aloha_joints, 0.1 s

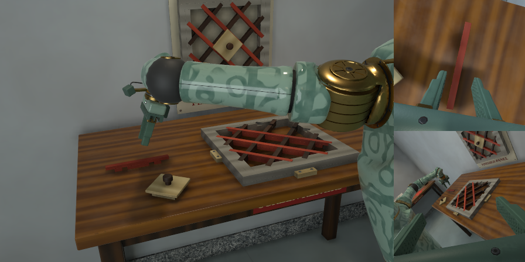R joints 20 51 49 118 -81 110 -43, 382 -349 329, 34 93 -15, 84 -37 -39, 110. L joints 126 75 -119 79 -138 106 73, 493 630 89, -8 36 -93, 98 22 0, 40. Torso joints 183. Base. Camera -433 526 484, 92 -5 -38, -8 -100 -5
[2.199, 1.308, -2.076, 1.375, -2.403, 1.849, 1.279, 0.37, 0.350, 0.893, 0.858, 2.053, -1.419, 1.914, -0.746, 1.00, 0.183, 0.000, 0.000, 0.000]

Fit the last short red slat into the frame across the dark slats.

[2.161, 1.309, -2.071, 1.364, -2.387, 1.802, 1.302, 0.37, 0.351, 0.893, 0.857, 2.053, -1.419, 1.913, -0.745, 1.00, 0.183, 0.000, 0.000, 0.000]
